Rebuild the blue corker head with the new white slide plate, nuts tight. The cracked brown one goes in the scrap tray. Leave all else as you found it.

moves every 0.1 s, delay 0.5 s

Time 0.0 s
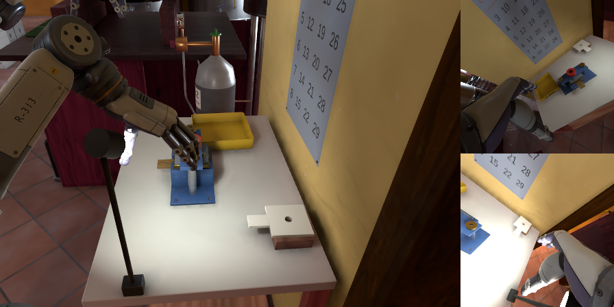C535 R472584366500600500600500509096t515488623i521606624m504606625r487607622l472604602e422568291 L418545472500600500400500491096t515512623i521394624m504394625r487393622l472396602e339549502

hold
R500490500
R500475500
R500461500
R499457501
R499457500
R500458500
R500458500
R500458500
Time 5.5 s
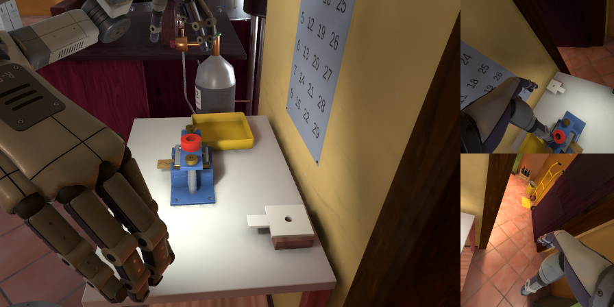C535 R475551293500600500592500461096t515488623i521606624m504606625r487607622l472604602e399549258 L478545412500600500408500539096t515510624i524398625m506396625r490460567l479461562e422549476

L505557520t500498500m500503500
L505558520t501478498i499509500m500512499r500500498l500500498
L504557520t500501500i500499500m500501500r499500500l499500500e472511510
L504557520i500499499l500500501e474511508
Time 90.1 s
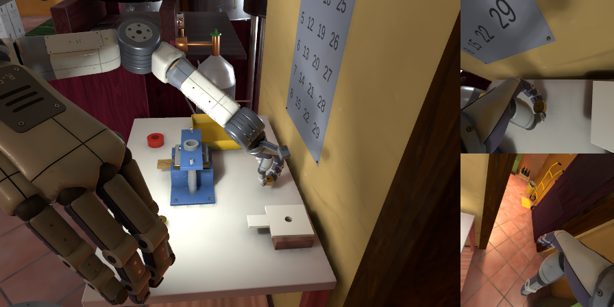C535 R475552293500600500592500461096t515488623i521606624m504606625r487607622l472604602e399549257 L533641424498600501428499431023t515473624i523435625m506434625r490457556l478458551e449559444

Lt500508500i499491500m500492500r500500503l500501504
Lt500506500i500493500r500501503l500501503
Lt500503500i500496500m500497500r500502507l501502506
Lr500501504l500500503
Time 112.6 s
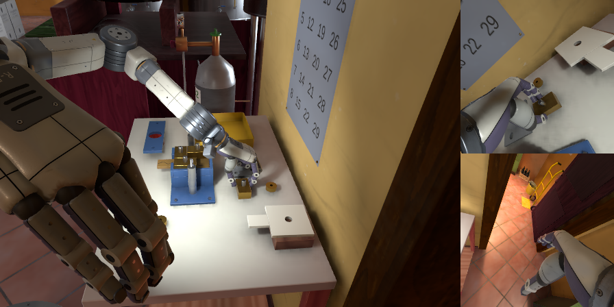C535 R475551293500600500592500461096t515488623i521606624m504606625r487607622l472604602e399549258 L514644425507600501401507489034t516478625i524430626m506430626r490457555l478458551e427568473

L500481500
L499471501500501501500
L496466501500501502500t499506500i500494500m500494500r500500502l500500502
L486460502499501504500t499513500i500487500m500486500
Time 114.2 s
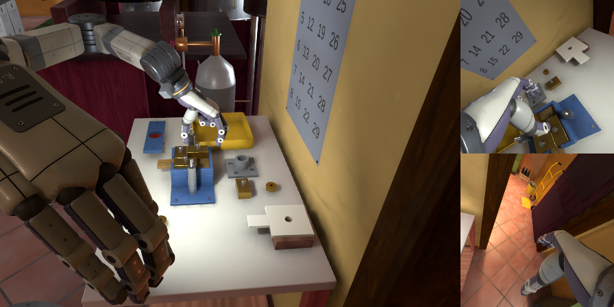C535 R475551293500600500592500461096t515488623i521606624m504606625r487607622l472604602e399549258 L484613430492600499401492490069t515495624i524412626m506411625r490460566l478461560e405561486

hold
hold
hold
L500501500
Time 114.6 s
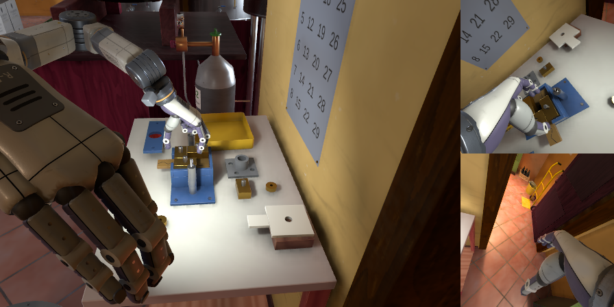C535 R475551293500600500592500461096t515488623i521606624m504606625r487607622l472604602e399549258 L474620431487599499401487491069t515495624i524412626m506411625r490460566l478461560e397561489

hold
hold
hold
L501506500
L502513500500501500500
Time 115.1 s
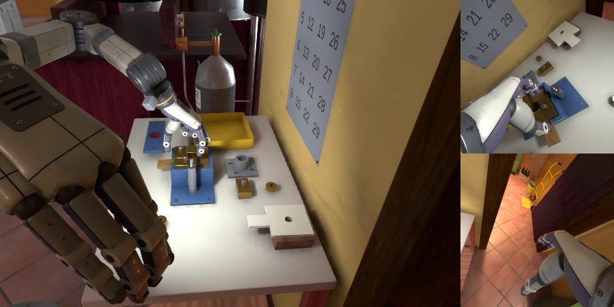C535 R475551293500600500592500461096t515488623i521606624m504606625r487607622l472604602e399549258 L474622431487599499401487491069t515495624i524412626m506411625r490460566l478461560e398561489

L501519500
L501519500
L500518500
L500515500t500493500i500504500m500505500
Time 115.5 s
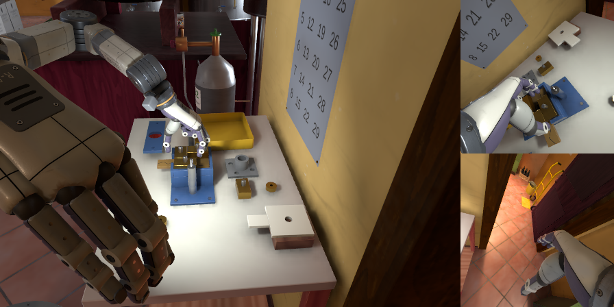C535 R475551293500600500592500461096t515488623i521606624m504606625r487607622l472604602e399549258 L474622431487599499401487491069t515495624i524412626m506411625r490460566l478461560e398561489

hold
L500504500i500505500m500505500
Lt500499500i500505500m500505500
Lm500505500
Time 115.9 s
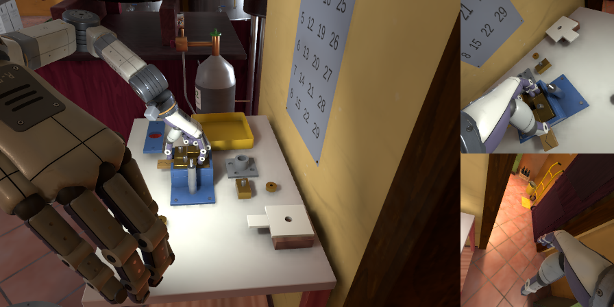C535 R475551293500600500592500461096t515488623i521606624m504606625r487607622l472604602e399549258 L475629431487599499401487492069t515495624i524412626m506411625r490460566l478461560e399561488

Lt500492500i499502500m500503500
Lt501476497i499509499m500509498r500500498l501500498
Lt503462492i498516498m499515496r500500497
Lt503460490i499519497m499518495l501500497
Lt504459490i499521497m499520495r500500497l501500497
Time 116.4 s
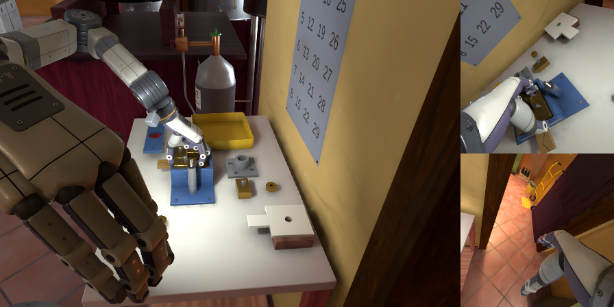C535 R475551293500600500592500461096t515488623i521606624m504606625r487607622l472604602e399549258 L475632431487599499401487492060t515492624i524417626m506417626r490460566l478461560e400561488

Lr500500497
Lm500520495l500500498
Lt503459489i498520497r500500497l500500498
L500499500
L500496500r500499497l500499498
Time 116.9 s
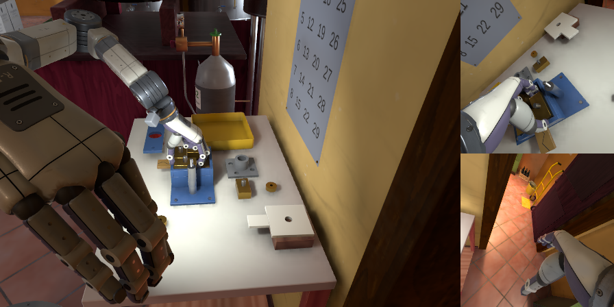C535 R475551293500600500592500461096t515488623i521606624m504606625r487607622l472604602e399549258 L474632431487599499401487492056t515489624i523417625m506418625r490460563l479461558e400561488

L500491500
Re500499500 L500485500e495503502
L500482500r499499498l500499498
L500480500
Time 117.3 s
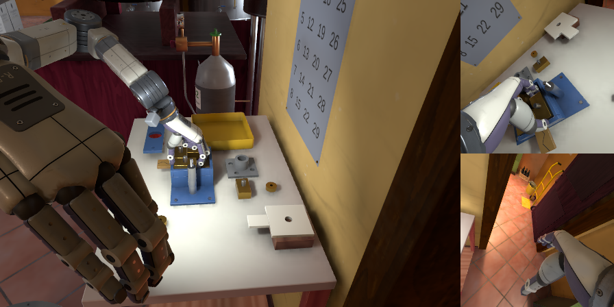C535 R475551293500600500592500461096t515488623i521606624m504606625r487607622l472604602e399549258 L475632431487599499401487492056t515489624i524418625m507418625r490460560l479461554e400561488

L500480500
L500476500t504460489r500498499l500499499
L500470499
L503466490
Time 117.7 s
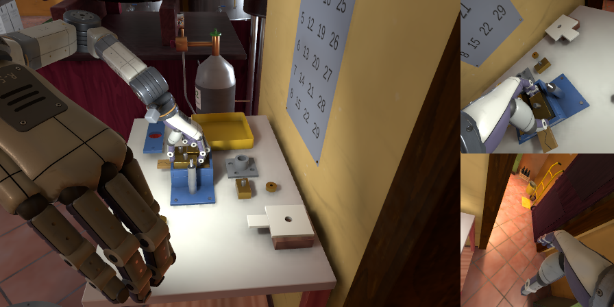C535 R475551293500600500592500461096t515488623i521606624m504606625r487607622l472604602e399549258 L475629431487599499401487492056t515488624i524418625m507418625r490459558l479460553e399561488

L509468474
L515478457
L520489447
L521500445
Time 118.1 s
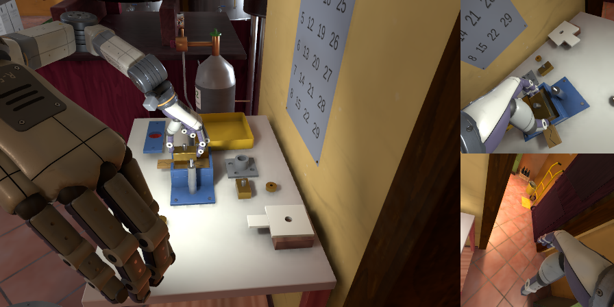C535 R475551293500600500592500461096t515488623i521606624m504606625r487607622l472604602e399549258 L475621431487599499401487492056t515488624i524418625m507418625r490458556l478458551e398561489

L519510448e549500468
L515523455499499499500e540502471
L511538466e530504475
L509550474
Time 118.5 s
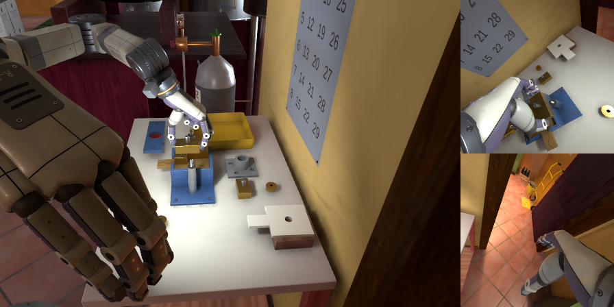C535 R475551293500600500592500461096t515488623i521606624m504606625r487607622l472604602e399549258 L479611420487599499401487492056t515488624i524418625m507418625r490457556l478458551e406561486

L508554479
L506550482
L504543487
L502533492
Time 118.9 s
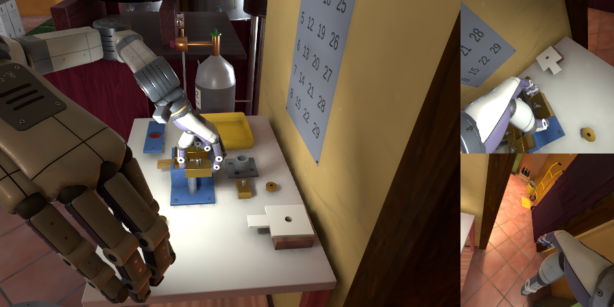C535 R475551293500600500592500461096t515488623i521606624m504606625r487607622l472604602e399548257 L486616402487599499401487491056t515488624i524418625m507418625r490457556l478458551e425562474

L501523497
L500513499t501479497i499511499m499510498
Lt500501500i500501500m500501500
Lt500502500i500498500m500498500
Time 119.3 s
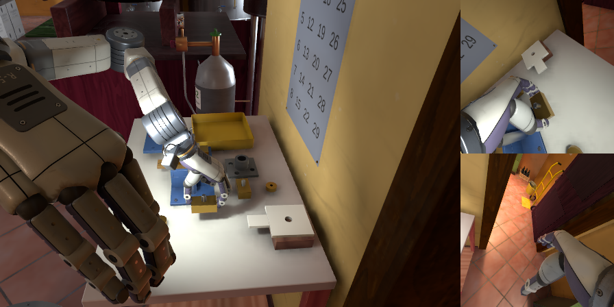C535 R475551293500600500592500461096t515488623i521606624m504606625r487607622l472604602e399549257 L490636394487599499401487491056t515488624i524418625m507418625r490457556l478458551e434567466

Lt500504500i500496500m500496500
L500500501t500509500i500491500m500491500r500501502l500501501
Li500492500r500504504l501503503
Lt500503500i500498500m500498500r500501505l500501504
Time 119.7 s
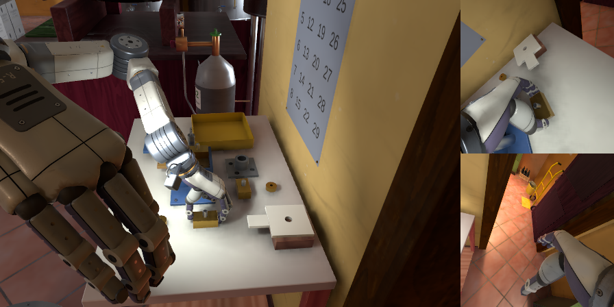C535 R475551293500600500592500461096t515488623i521606624m504606625r487607622l472604602e399549257 L490645392488599498401487491056t515489624i524417625m506417625r490457556l478458551e436571463

L500499500i500502500r500501503l501501503
L500490500t500497500i500503500r500499505l501501506
L500479500500501500500
L500469501500505500500
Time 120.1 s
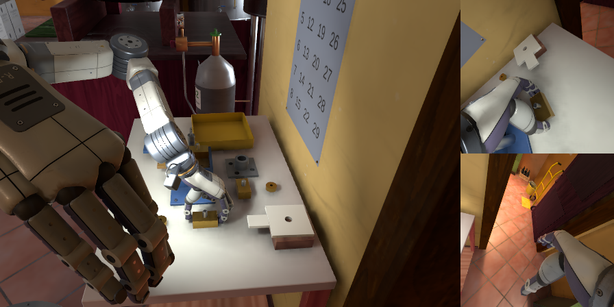C535 R475551293500600500592500461096t515488623i521606624m504606625r487607622l472604602e399549257 L490645392488599498401487491070t515496625i524410626m506411626r490458557l478459551e436571463

L499464504500511500500t500495500i500505500m500506500r500501503
L499456513501522500500t500489500i500511500m500512500
L497451522501532501500t500489500i500511500m500512500
L497451533500537501500t500490500i500504500m500505500
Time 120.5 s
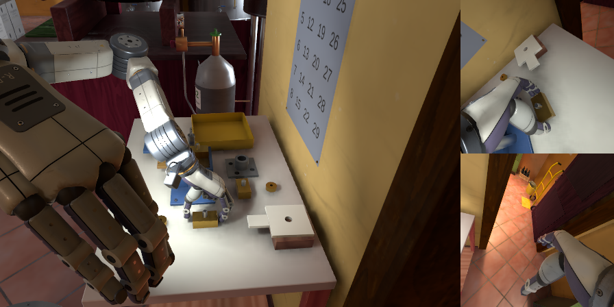C535 R475551293500600500592500461096t515488623i521606624m504606625r487607622l472604602e399549257 L490643392488599499401487491071t515496624i524411626m506411626r490459562l479461557e436570464

L495456540500540501500t500497500i500504500m500504500
L495469549500540501500t500497500i500503500
L495482555500540501500m500503499
L494493560500540501500t501486498i499508499m500508498r500500498l500499498
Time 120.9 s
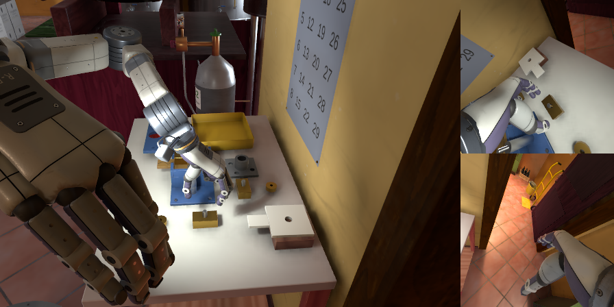C535 R475551293500600500592500461096t515488623i521606624m504606625r487607622l472604602e399549257 L490628395488599502401487510056t515489625i524418626m506419626r490460566l479461559e432566468

L493498560501540501500t500499500i500501500m500500499r499500500l500500501
L493501561501541500500i500499500m500498501r500500501l500500501
L494504558501540500500m500496501r500500501
L495513548501535500500
